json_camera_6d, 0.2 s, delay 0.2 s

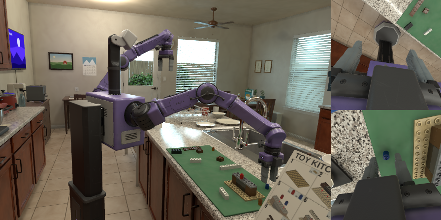R 459 308 998, -3 98 18, -95 3 -31, 36. L 0 -272 1493, -3 98 18, 66 15 -74, 94. Base. Camera 523, 3 -98 -18
{"right": {"position": [0.459, 0.308, 0.998], "rotation": [0.307, 0.178, -0.935, -0.951, 0.026, -0.308], "gripper": 0.036}, "left": {"position": [0.000, -0.272, 1.493], "rotation": [0.751, -0.095, 0.653, 0.659, 0.153, -0.736], "gripper": 0.094}, "base": [0.000, 0.000, 0.000]}

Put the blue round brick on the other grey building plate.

{"right": {"position": [0.458, 0.332, 1.005], "rotation": [0.308, 0.179, -0.934, -0.951, 0.026, -0.308], "gripper": 0.028}, "left": {"position": [0.000, -0.272, 1.493], "rotation": [0.751, -0.095, 0.653, 0.660, 0.152, -0.736], "gripper": 0.094}, "base": [0.000, 0.000, 0.000]}
